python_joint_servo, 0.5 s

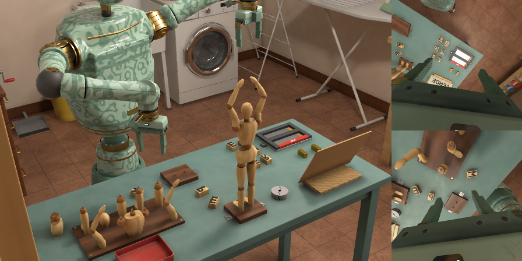R joints 104 40 -108 102 -113 91 -81, 475 -194 197, 0 0 -100, -91 -42 0, 69. L joints 137 56 -112 91 158 -128 79, 462 355 429, 0 0 -100, 0 100 0, 110. Torso joints 364. Base. Camera 1588 -1140 1049, -61 63 -48, 74 67 -4
right.servo_j([1.821, 0.706, -1.892, 1.786, -1.977, 1.580, -1.416])
right.gripper.move(0.069)
left.servo_j([2.386, 0.972, -1.956, 1.586, 2.755, -2.233, 1.377])
left.gripper.move(0.110)
torso.move(0.364)
base.move(0.000, 0.000, 0.000)

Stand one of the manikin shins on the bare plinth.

right.servo_j([1.753, 0.788, -1.887, 1.689, -2.002, 1.550, -1.200])
right.gripper.move(0.060)
